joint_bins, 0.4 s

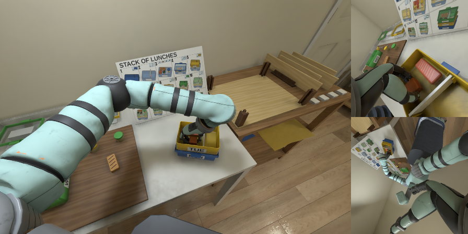R joints 141 135 -75 81 -60 152 -66, 140 -453 630, 38 83 41, -28 53 -80, 81, tips 13 -10 103, 18 89 104, 3 90 105. L joints 87 28 -82 92 134 -136 -131, 440 54 90, 1 -17 -99, 11 -98 17, 26, tips 12 -21 104, 20 -59 105, 6 -60 105. Torso joints 246. Base. Head 16 42. Camera 136 21 570, 63 21 -75, 28 -96 -4

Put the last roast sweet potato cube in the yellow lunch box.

128 128 128 128 128 128 128 255 128 128 128 128 128 128 128 128 128 122 126 128 125 121 129 126 39 127 136 130 129 123 129 128 124 129 128 128 128 128 128 128
